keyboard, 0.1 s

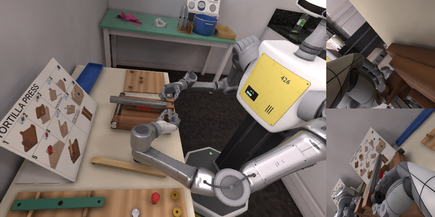R 119 558 681, -10 5 -99, -98 14 10, 28, tips 15 28 133, 25 72 135, 7 73 135, -11 44 62. L 114 559 571, 11 -1 99, -93 -34 10, 17, tips 16 -35 134, 25 -68 135, 6 -68 135, -12 -47 60. Base. Camera 663, 10 68 73, 99 -15 0

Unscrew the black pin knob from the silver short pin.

R> z10 ring 0 0 2 L> x15 thumb 0 0 -1
